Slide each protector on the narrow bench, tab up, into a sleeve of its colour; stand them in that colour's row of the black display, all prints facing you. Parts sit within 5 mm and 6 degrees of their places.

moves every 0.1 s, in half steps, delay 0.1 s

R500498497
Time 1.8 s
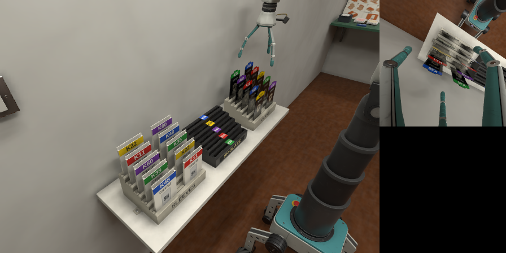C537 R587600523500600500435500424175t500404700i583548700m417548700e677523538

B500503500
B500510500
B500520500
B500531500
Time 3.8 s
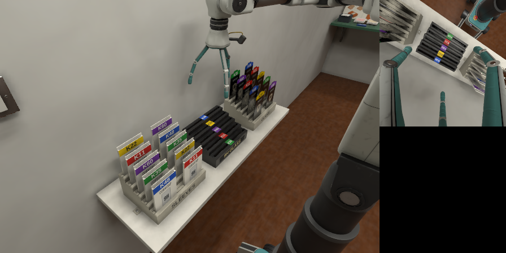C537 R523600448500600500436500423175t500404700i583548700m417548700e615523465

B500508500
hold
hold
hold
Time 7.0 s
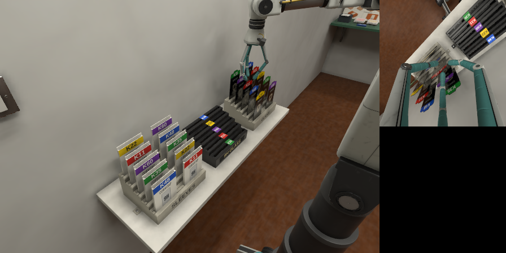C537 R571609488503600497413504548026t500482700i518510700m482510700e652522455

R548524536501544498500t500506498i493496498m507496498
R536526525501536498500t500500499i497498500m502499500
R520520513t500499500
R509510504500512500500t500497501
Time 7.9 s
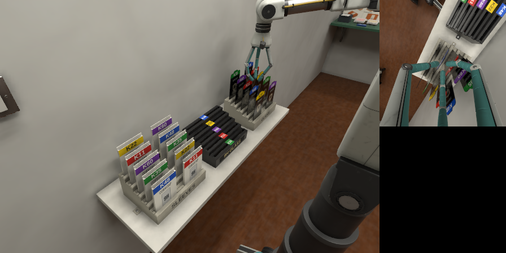C537 R577614492503600497424505565021t500483699i514508700m485509700e655523454

hold
R499494494
R498494493
hold
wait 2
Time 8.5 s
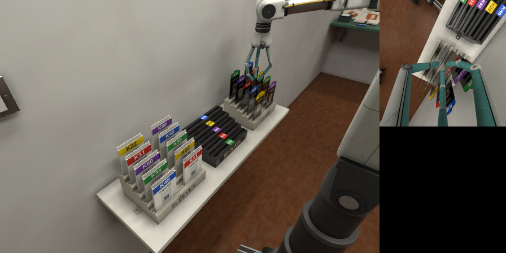C537 R576613492503600497424505565021t500483699i514508700m485509700e655523454

R498516496
R498534496501498498500
R498548496
R501550496
R504546495
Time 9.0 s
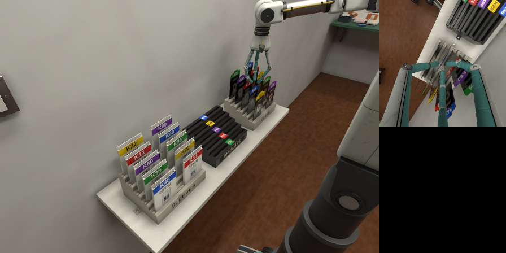C537 R576619492504600497423505564021t500483699i514508700m485509700e654524455

R505538494t500503500i497498500m503498500
R504524495t500505500i495497500m505497500
R501514496t500505500i495497500m505497500
R503504492500500503500t500505500i495497500m505497500
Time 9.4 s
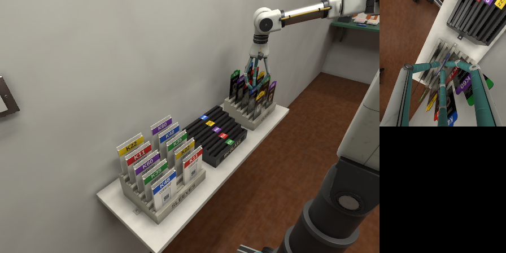C537 R577625491504600497423505564011t500487699i510506700m489506700e653526455

R507498490502500504500t500505500i495497500m505497500
Rt500505500i495497500m505497500
R505496494503500502500t500501500i495497500m505497500
Rt500504498i495497497m505497497
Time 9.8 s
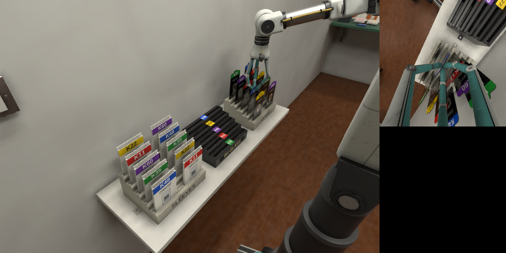C537 R577625491502600498423503564002t500491700i506504700m494504700e655525454

Rt500509496i489493494m511494494
Rt500514494i483490491m517491491
Rm516490492
R500490497
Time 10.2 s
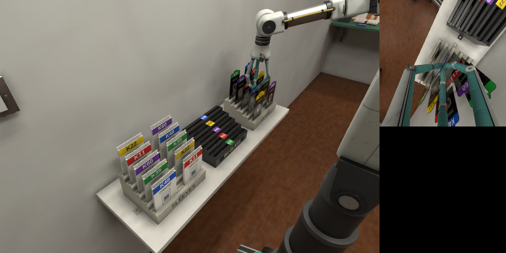C537 R577625491502600499423503564000t500493698i504503699m496503699e655525454

R500476497
R500460497
R500448497
R500438497
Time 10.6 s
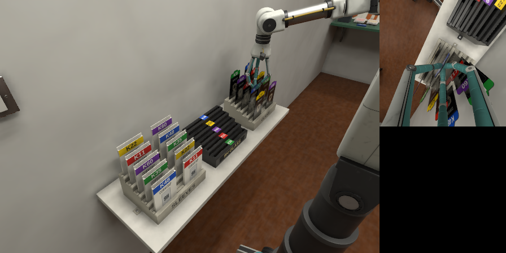C537 R577621491502600499423502564000t500493698i504503699m496503699e656524453

R501428496
R493412490
R480392477e504476501
R458386459
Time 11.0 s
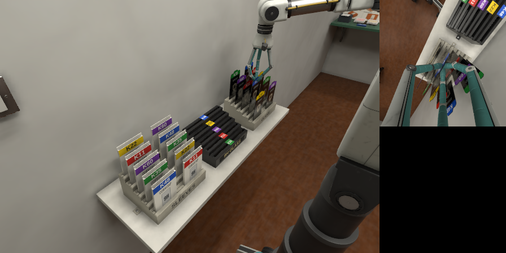C537 R576608490502600499423502564000t500493698i504503699m496503699e658522453

R437392440501500498500
R418410423
R406426412502500497500
R399440404502500497500
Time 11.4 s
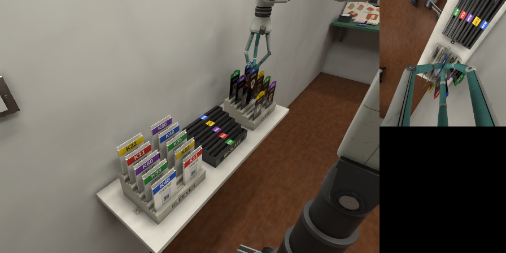C537 R567594481502600500423502564000t500493698i504503699m496503699e652519456

R395452401504500498500e417492530
R393460399504500498500e410488530
R391464398504500498500
R393466397
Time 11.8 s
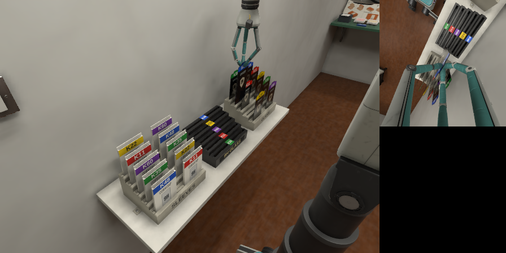C537 R550587466504600502423502564000t500493698i504503699m496503699e637518461

R393466397504500498500
R393468397
R394468395504500498500
R393468397504500498500
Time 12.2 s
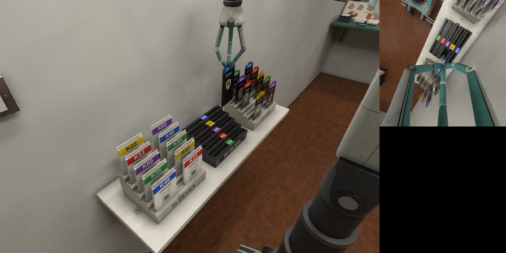C537 R531581448505600504423501564000t500493698i504503699m496503699e616516463

R393468397e364480490
R391468395503500500500e368476483
R393468397503500500500
R393470397503500500500
